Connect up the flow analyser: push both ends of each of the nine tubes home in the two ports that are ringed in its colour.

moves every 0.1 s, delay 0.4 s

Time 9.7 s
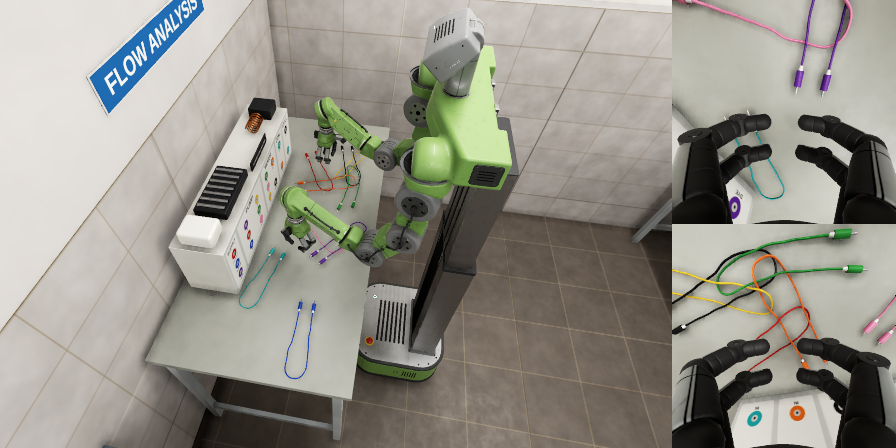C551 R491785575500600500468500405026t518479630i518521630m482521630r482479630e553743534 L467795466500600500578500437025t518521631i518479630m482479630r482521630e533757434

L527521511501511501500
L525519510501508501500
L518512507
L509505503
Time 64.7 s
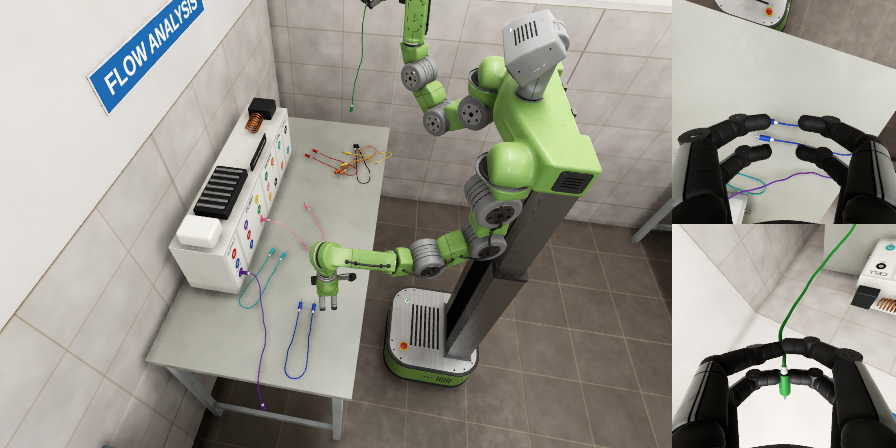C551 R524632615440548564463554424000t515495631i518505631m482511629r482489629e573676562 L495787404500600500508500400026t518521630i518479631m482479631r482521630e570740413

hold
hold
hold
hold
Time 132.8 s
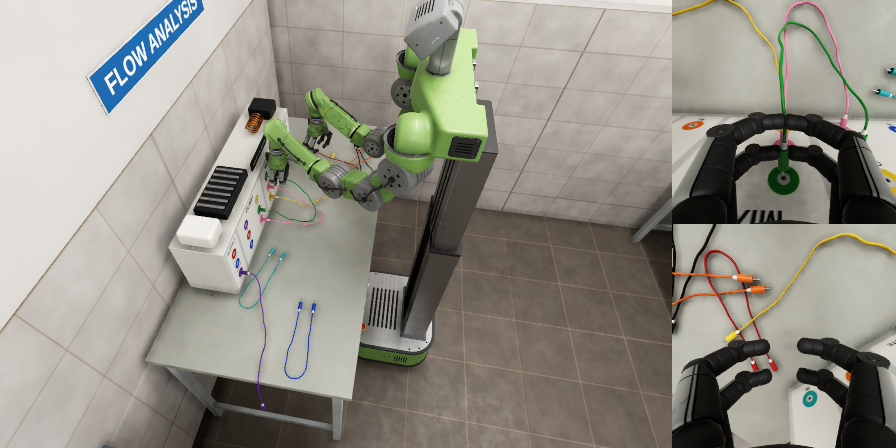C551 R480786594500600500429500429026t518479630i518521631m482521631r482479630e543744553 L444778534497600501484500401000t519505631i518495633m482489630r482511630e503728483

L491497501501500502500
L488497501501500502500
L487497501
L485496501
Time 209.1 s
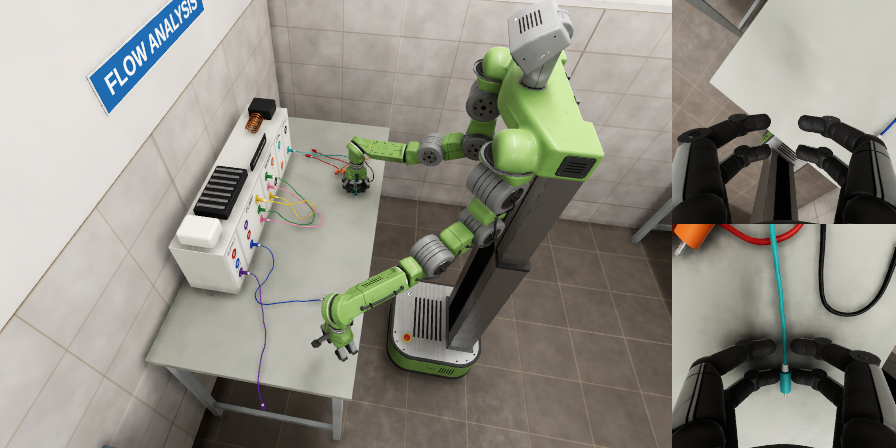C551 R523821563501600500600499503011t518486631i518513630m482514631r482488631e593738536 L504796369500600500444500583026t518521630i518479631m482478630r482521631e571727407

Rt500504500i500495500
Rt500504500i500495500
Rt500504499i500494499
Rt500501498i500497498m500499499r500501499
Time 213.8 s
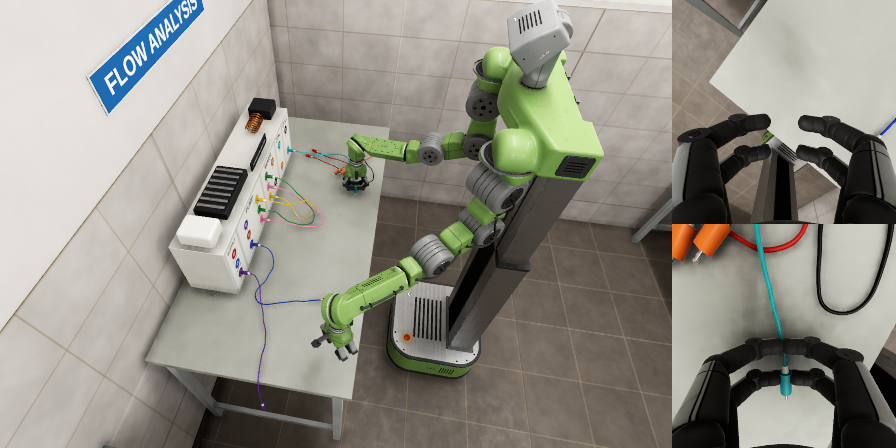C551 R523814563500600500600500503000t519495630i518505630m482512628r482490628e593736535 L504796369500600500444500583026t518521630i518479631m482478630r482521631e571727407

R487436503500497500500
R485436502501496503500
R483437502503496508500e496482501
R483439502506497518500
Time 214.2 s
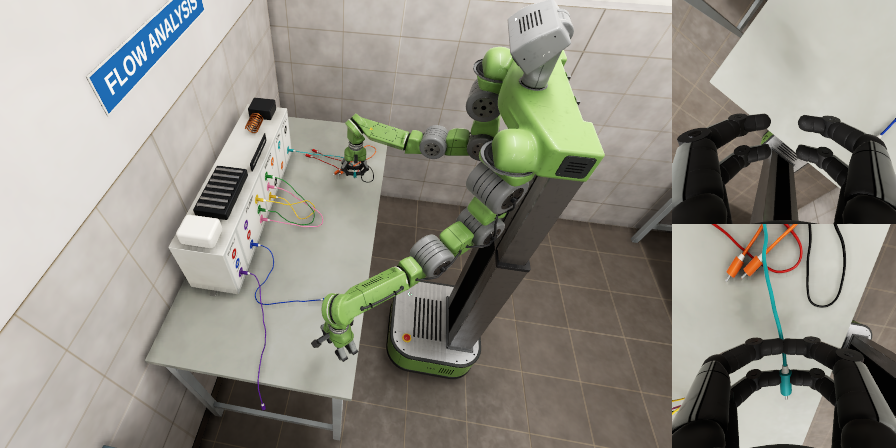C551 R520789564499600500600501503000t519495630i518505630m482512628r482490628e592726536 L504796369500600501444500583026t518521630i518479631m482478630r482521631e571727407

R484441501509497526500
R485441501510496528500
R484438501509496525500
R482437501508496522500
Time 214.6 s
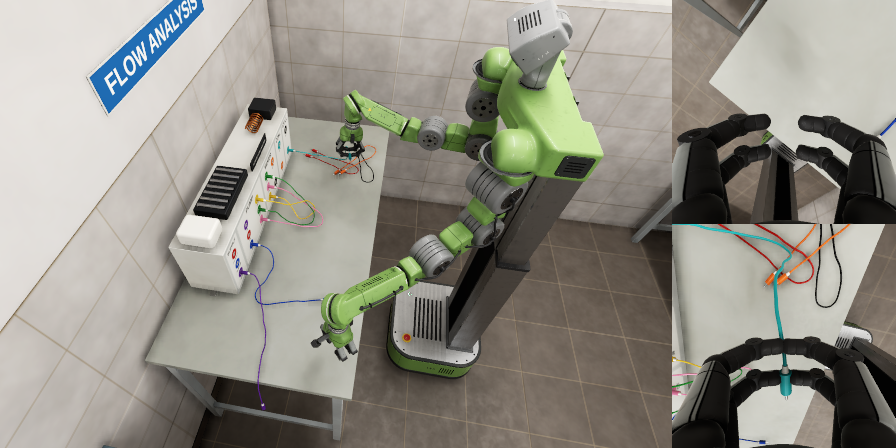C551 R512763565486599505599513509000t519495630i518505630m482512628r482490628e591719536 L504797369501600500444500583026t518521630i518479631m482478630r482521631e571728407

R481440499507496519500
R483456487503496513500
R486475472499496507500
R493505460497495500500
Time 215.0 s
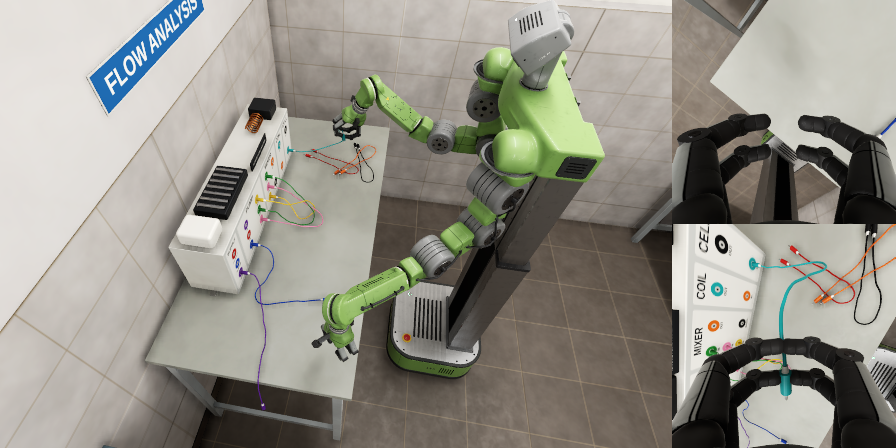C551 R504737566452586515587546518000t519495630i518505630m482512628r482490628e598721533 L505796369500600501444500583026t518521630i518479631m482478630r482521631e571728407

R501531456495495494500
R505547455494495488500 L501498506500502500500
R505549457494495484500 L499499514500504500500
R504551460495495481500 L495502529500507500500
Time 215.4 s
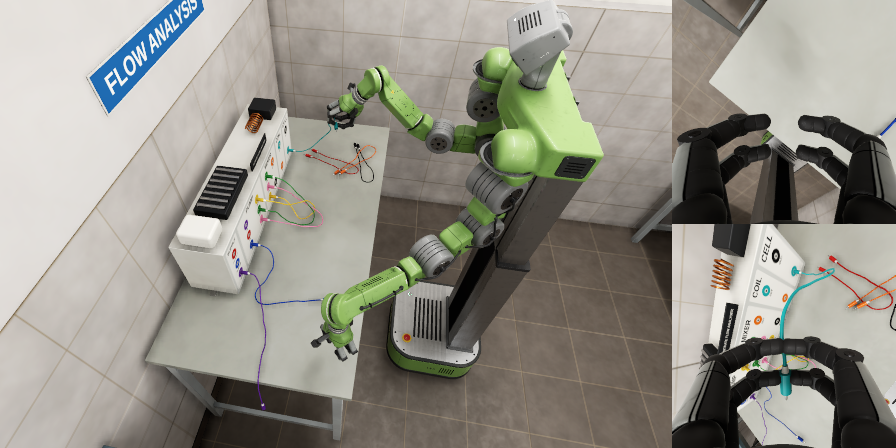C551 R497726556441580513580555523000t519495630i518505630m482512628r482490628e596720531 L504796369500600500444500583026t518521630i518479631m482478630r482521631e571728407

R502552463496496478500 L492505542500511500500
R499553467497496473500 L489507553500514500500
R497553470498496471500 L489508558500516500500
R496554473499496478500 L489508560500517500500
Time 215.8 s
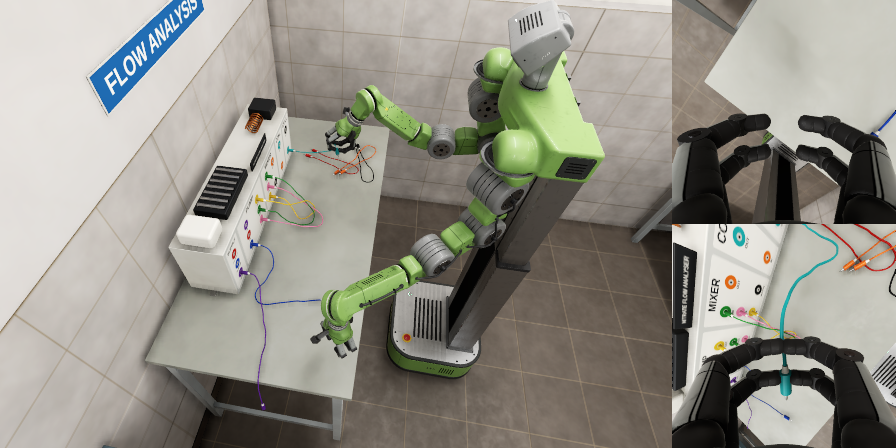C551 R500747537459591503589539526000t519495630i518505630m482512628r482490628e595722527 L503797374500600500449500586026t518521630i518479631m482478630r482521631e571728409

R496558476500496486500 L489508560500517501500
R496559477500496494500 L491507556501515501500
R495559478500496499500 L492506550501513500500
R495560480500496502500 L494504536501508500500
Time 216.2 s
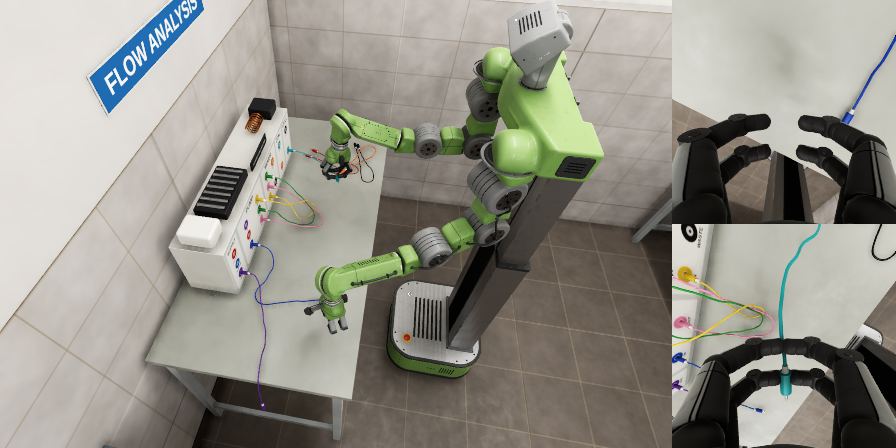C551 R499770524495600500595505530000t519495630i518505630m482512628r482490628e579719524 L498800397501600499470501595026t518521630i518479631m482478630r482521631e572730418

R495561482499497502500 L497503523
R497560486499497502500 L499501512
R498555490499497502500
R500543494
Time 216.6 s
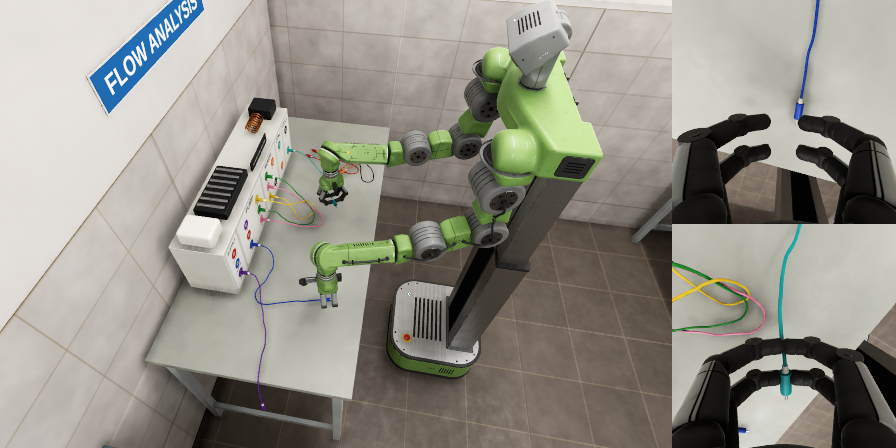C551 R497795514502600501593498536000t519495630i518505630m482512628r482490628e572726520 L494803418501600499487501599026t518521630i518479631m482479630r482521631e570732424

R501527498
R501513500
R502504501500500502500
Re502509500
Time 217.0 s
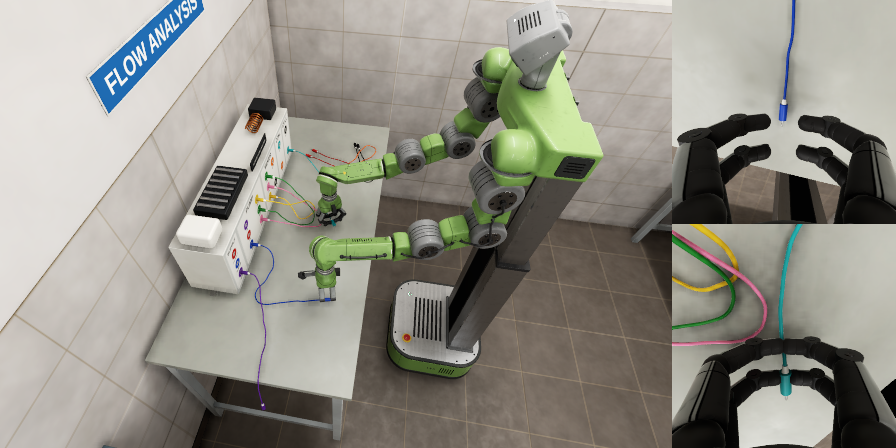C551 R496818509502600500592498539000t519495630i518505630m482512628r482490628e568732518 L493804421501600500487500599026t518521630i518479631m482479630r482521631e570732425

R501499501
hold
hold
hold
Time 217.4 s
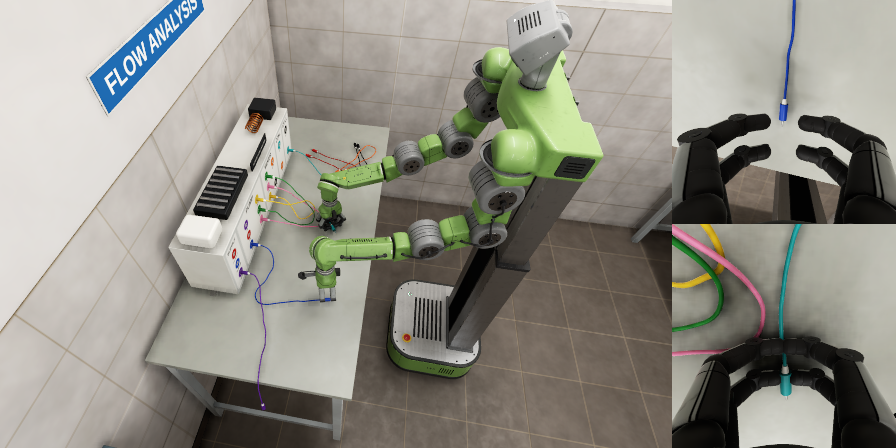C551 R496821509501600500592499539000t519495630i518505630m482512628r482490628e568734518 L494803420500600500487500599026t518521630i518479631m482479630r482521631e570732425

hold
hold
Rt499525476
hold
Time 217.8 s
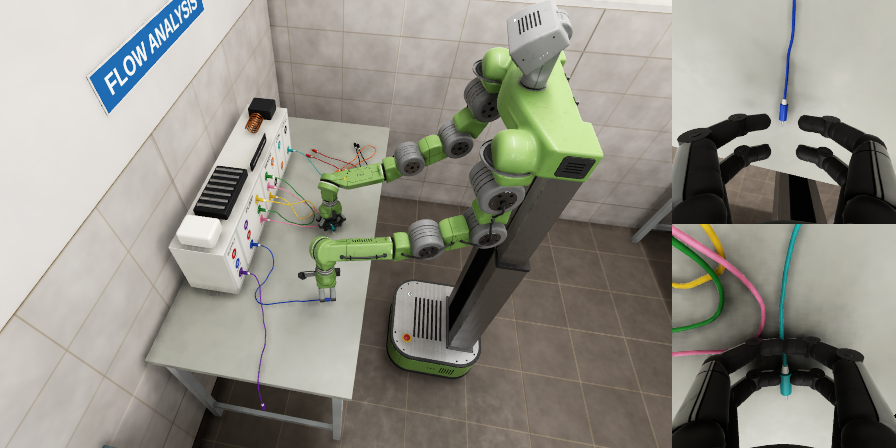C551 R495821509500600500592500539000t519495630i518505630m482512628r482490628e569734518 L493803420500600500487500599026t518521630i518479631m482479630r482521631e570732425

hold
hold
Rt501525476
hold
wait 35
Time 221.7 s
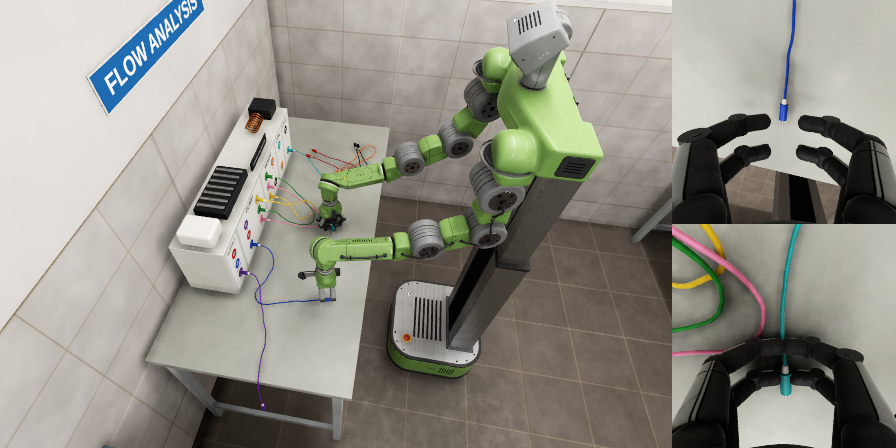C551 R495821509500600500592500539000t518495630i518505630m482512628r482490628e569734518 L493803420500600500487500599026t518521630i518479631m482479630r482521631e570732425

hold
hold
hold
hold
hold
hold
hold
hold
hold
hold
hold
hold
hold
hold
hold
hold
hold
hold
Rt499525476
hold
hold
hold
Rt501525476
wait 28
Rt500522479i500467465m500467472r500532471 L498503500500501500500
Rt500509490i500483484m500480487r500518487 L495509500
R501494500t500491499i500507498m500501500r500497500 L491519499500503501500
R501487500t500485500i500517500m500509502r500489502e502502501 L488526499499504501500e492503499
R501476500t500485501i500518501m500511502r500488501 L488530499499504501500e481501499
R501467501t500491502i500513502m500510502 L491530500500503500500e481501499
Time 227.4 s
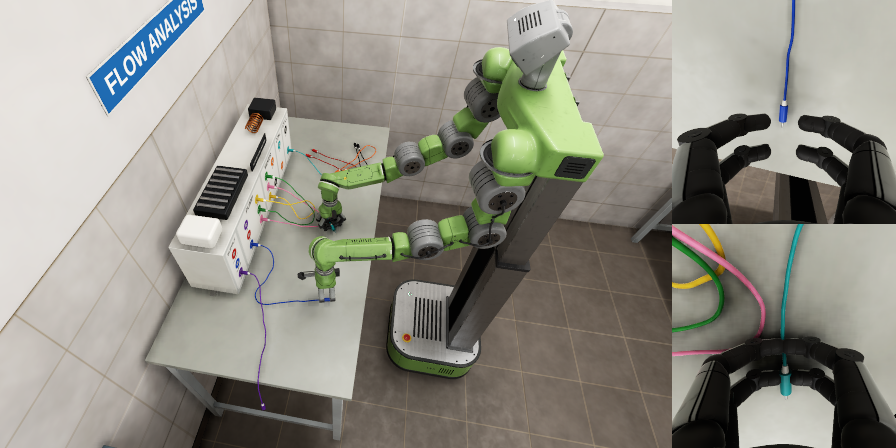C551 R496821509500600500592500539000t519494630i518504630m482512628r482490629e569734518 L492805420501600500488500599026t518521630i518479631m482479630r482521631e569732425

R501462501t500498501i500504501m500504501r500496501 L495523500e487503499
R502464501m500500501r500500501 L500516500
R502471500m500499500r500501500 L501507500
R502481500m500499500
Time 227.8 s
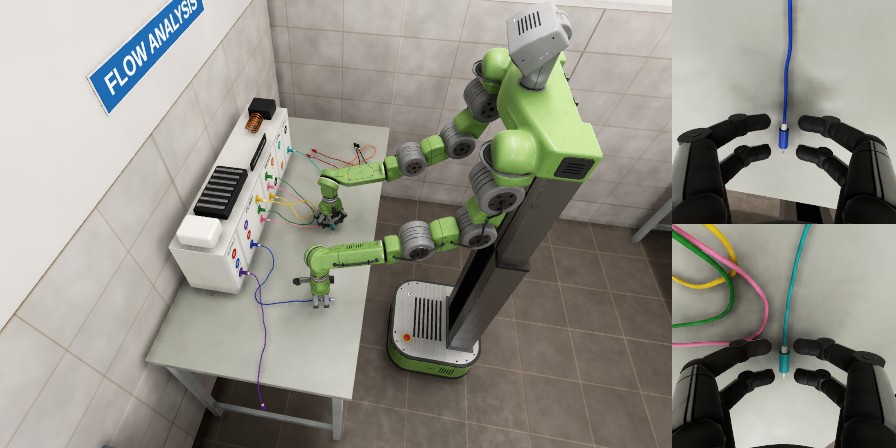C551 R495812509500600500592500539028t519478630i518521630m482521630r482479630e571734518 L487817420501600500494500600026t518521630i518479631m482479630r482521631e561733424

R501491501
R501497501
hold
hold
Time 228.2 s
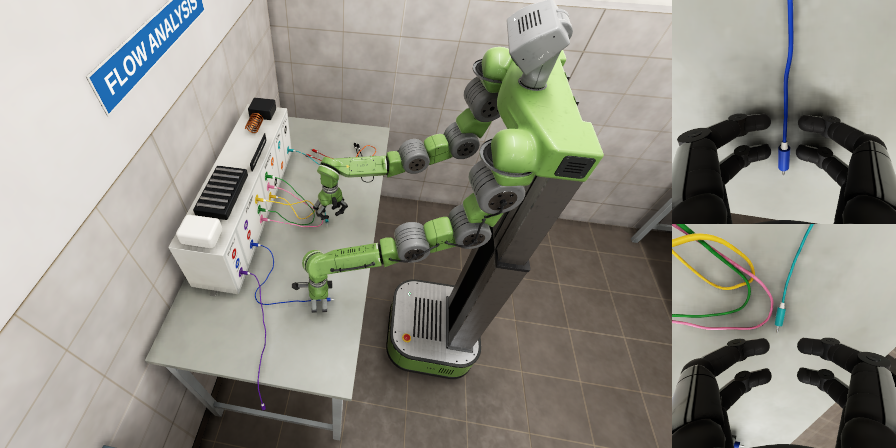C551 R496800509500600500592500539027t519479631i518521631m482522631r482478631e572731518 L487822420500600500494500600026t518521630i518479631m482479630r482521631e560734424

Lt500498500i500503500m500503500r500497500
Lt500496500i500505500m500505500r500495500
Li500505500r500495500
Lt500497500i500505500m500505500r500495500
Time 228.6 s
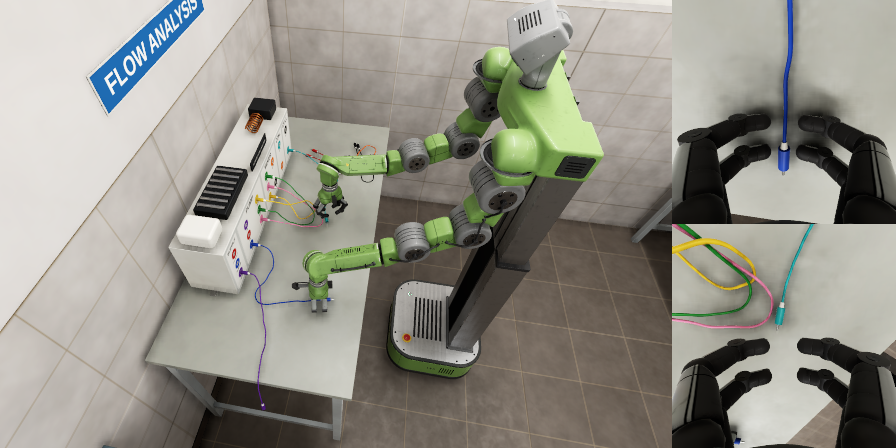C551 R495800509500600500592500539027t519479631i518521631m482522631r482478630e572730518 L487822420500600500494500600026t518521630i518479631m482479630r482521630e560734424

Lt500497500i500505500m500505500r500495500
Li500505500m500505500r500495500
Lt500497500i500505500m500505500r500495500
Lt500496500i500505500m500499500r500501500
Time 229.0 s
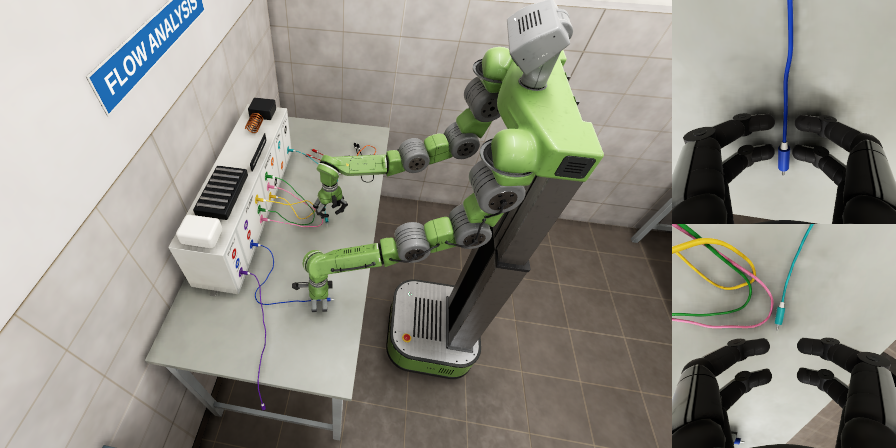C551 R496800509500600500592500539027t519479631i518521631m482522631r482478630e572730518 L487822420500600500494500600017t518517630i518484631m482483630r482516630e560734424

Lt500496500i500505500m500499500r500501500
Lt500496500i500505500
Lt500496500i500505500
Lt500496500i500505500
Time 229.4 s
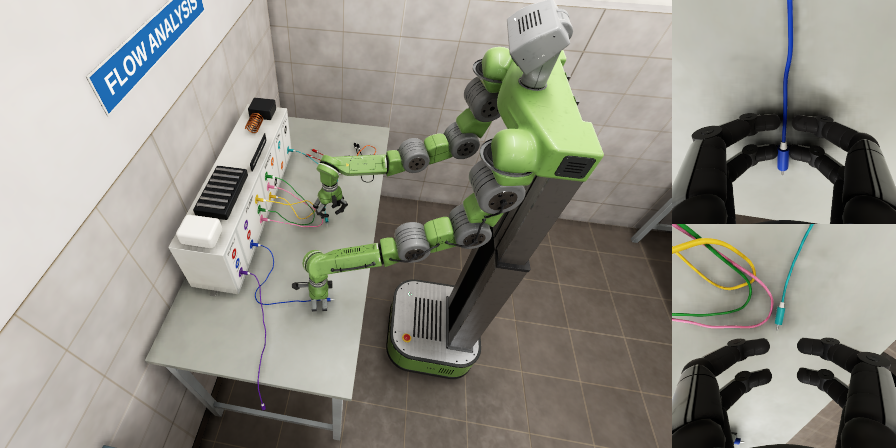C551 R496800509500600500592500539027t519479631i518521631m482522631r482478630e572730518 L487822420500600500494500600008t518514630i518490631m482487631r482513631e560734424

Lt500496500i500505500
Lt500495500i500506500
Lt500495496i500510494m500509496r500491496
Lt500483487i500525479m500525483r500475483
